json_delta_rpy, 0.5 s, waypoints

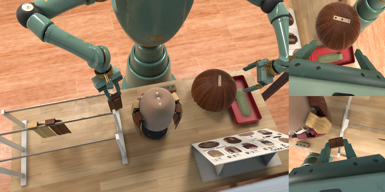R 470 -265 312, 30 13 -95, 40 -92 1, 37. L 479 364 236, -18 -46 -87, -93 38 0, 110. Base. Camera 920 -231 1205, -42 9 -90, 20 98 0

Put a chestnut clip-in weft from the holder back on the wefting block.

{"right": {"position": {"x": -16.1, "y": 100.3, "z": 2.6}, "rotation": {"roll": 0.3, "pitch": 0.0, "yaw": 12.3}, "grip": 0.00}, "left": {"position": {"x": 0.0, "y": -0.1, "z": 0.1}}, "base": {"forward": 0.1, "left": 0.2, "turn_left": 0.0}}
